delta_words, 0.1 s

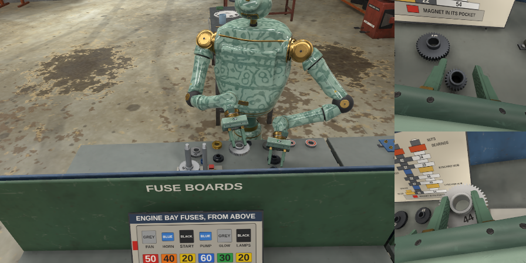R 144 783 944, 15 58 -80, -99 3 -17, 39. L 331 959 996, -26 57 -78, -95 -2 31, 47. Base. Camera 1018, -3 60 80, 100 5 0

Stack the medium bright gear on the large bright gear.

R left 44 up 31 away 6 tipnear 1 cw 3 close 10 L away 1 B500500500
